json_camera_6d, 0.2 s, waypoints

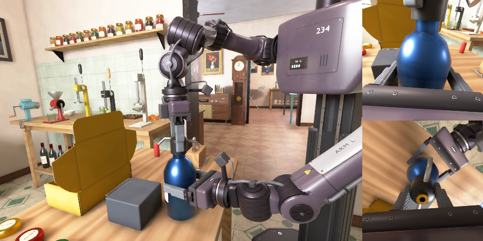R -10 65 500, 4 98 19, 26 17 -95, 45. L -4 172 522, -78 0 62, 61 -17 77, 92. Base. Camera 1126, -4 -98 -19
{"right": {"position": [-0.010, 0.065, 0.500], "rotation": [0.965, -0.087, 0.246, 0.258, 0.171, -0.951], "gripper": 0.045}, "left": {"position": [-0.004, 0.172, 0.522], "rotation": [-0.107, -0.986, -0.128, 0.614, -0.167, 0.772], "gripper": 0.092}, "base": [0.000, 0.000, 0.000]}

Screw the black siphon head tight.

{"right": {"position": [-0.010, 0.066, 0.503], "rotation": [0.979, -0.001, -0.204, -0.200, 0.191, -0.961], "gripper": 0.035}, "left": {"position": [-0.004, 0.173, 0.522], "rotation": [-0.107, -0.986, -0.129, 0.612, -0.168, 0.773], "gripper": 0.082}, "base": [0.000, 0.000, 0.000]}
